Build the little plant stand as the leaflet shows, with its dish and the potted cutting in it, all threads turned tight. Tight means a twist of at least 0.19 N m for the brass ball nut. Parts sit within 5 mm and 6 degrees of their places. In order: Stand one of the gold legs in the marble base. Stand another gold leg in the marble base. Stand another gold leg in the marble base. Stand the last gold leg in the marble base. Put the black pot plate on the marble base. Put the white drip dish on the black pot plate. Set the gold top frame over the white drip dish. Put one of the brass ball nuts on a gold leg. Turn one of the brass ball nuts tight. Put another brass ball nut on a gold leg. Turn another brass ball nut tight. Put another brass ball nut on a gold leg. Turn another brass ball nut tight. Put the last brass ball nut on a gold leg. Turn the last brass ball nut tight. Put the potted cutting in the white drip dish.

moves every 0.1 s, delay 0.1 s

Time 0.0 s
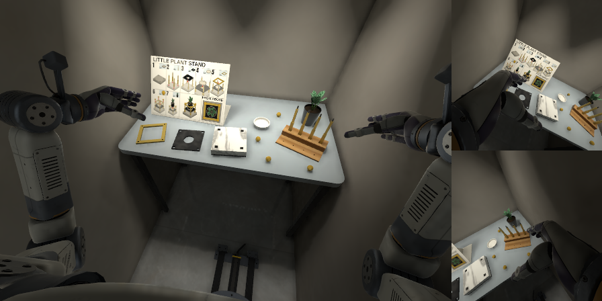C548 R585577340452567557582511556096t515488623i521606624m504606625r487607622l472604602e588619266 L437576361577555532542495409096t515512623i521394624m504394625r487393622l472396602e403619278

hold
R495499503500497499500 L501500501500502502500
R488496509499493497500 L502501503500506504500
R481494516499488496500 L503502506500510507500
R475492521499485494500 L504503508500512508500
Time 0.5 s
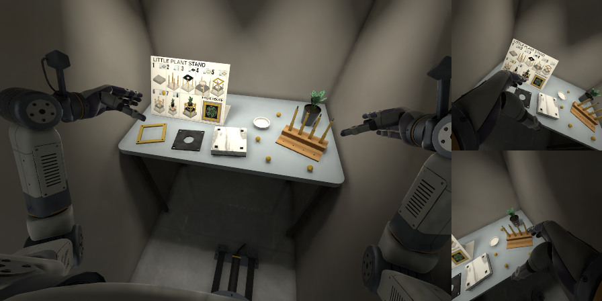C548 R580576343449569552577509563096t515488623i521606624m504606625r487607622l472604602e588617270 L438577362576560526535497406096t515512623i521394624m504394625r487393622l472396602e400616280

R471491523499483493500 L505503508500513509500
R471491523499483494500 L505502507500513509500
R471491522499482494500 L505502507500514509500
R471491522499482494500 L505502507500513509500
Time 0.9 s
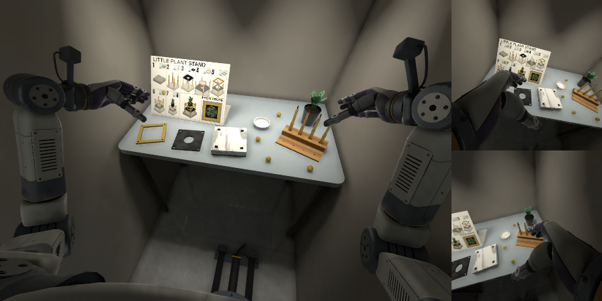C548 R569573351445574539562504579096t515488623i521606624m504606625r487607622l472604602e588612276 L440578365572569513518500402096t515512623i521394624m504394625r487393622l472396602e397612284

R471491523499483493500 L505502507500513509500
R470491523499483493500 L506502507500513510500
R470491523499482494500e499476521 L506503508500513510500
R470491523499482494500e505473519 L506503507501514509500
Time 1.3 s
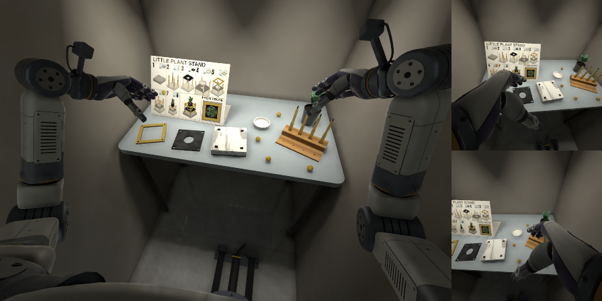C548 R555569361445581521536501593096t515488623i521606624m504606625r487607622l472604602e586601288 L442580368561579498496501400096t515512623i521394624m504394625r487393622l472396602e394604291

R475492520499485494500e502476517 L505502506501512508500
R481494515500489496500e496482513 L504501505500509507500
R488496509500493498500 L503501503500506504500
R495498503
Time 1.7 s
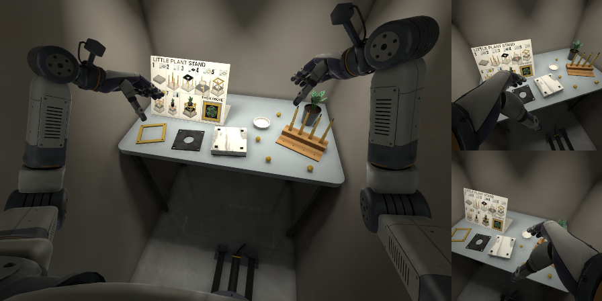C548 R546566367448585510520500598096t515488623i521606624m504606625r487607622l472604602e586594293 L444581369553585490482500402096t515512623i521394624m504394625r487393622l472396602e394600295

hold
L500499500500500500500
hold
hold
